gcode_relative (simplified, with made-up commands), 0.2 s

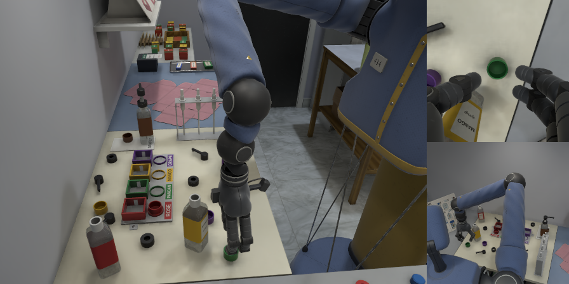R 660 180 81, 0 2 -100, 3 100 2, 45, tips 0 -34 177, 15 33 178, -15 33 178. Base. Camera 848 684 710, -22 -80 -55, -96 26 0

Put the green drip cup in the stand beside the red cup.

G91 G1 X-1.6 Y-1.9 Z-19.7 A0.0 B0.0 C0.0 S44.9
